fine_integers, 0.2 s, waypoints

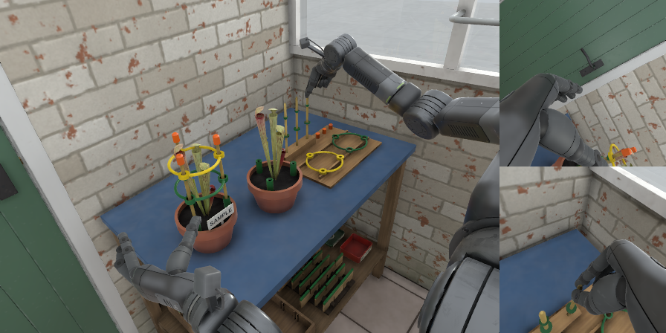R 705 -439 223, 35 23 -91, 55 -84 0, 0, tips 15 37 125, 16 54 126, 6 44 70, -10 40 61, -21 40 56. L 448 305 304, 81 -57 8, -58 -81 10, 96, tips 15 12 123, 21 -106 124, 4 -106 125, -13 -107 122, -28 -104 102. Base. Camera 53 452 679, 61 -55 -56, -71 -70 -9
70504,-43857,22318,-28315,-8418,-6280,0,1464,3671,12471,1610,5430,12636,623,4374,6962,-979,4015,6136,-2078,3954,5560,44804,30526,30424,17791,-4691,18686,9600,1503,1196,12309,2112,-10564,12424,395,-10618,12530,-1256,-10690,12154,-2815,-10440,10220,0,0,0

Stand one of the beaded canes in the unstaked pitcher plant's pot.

70492,-43868,22378,-28261,-8363,-6361,28,1556,4541,12199,1724,4515,12362,623,4372,6719,-984,4018,5963,-2090,3955,5428,44732,30561,30397,17780,-4688,18693,9600,1502,1195,12310,2112,-10562,12425,395,-10616,12531,-1257,-10692,12153,-2816,-10439,10221,13,-45,-1
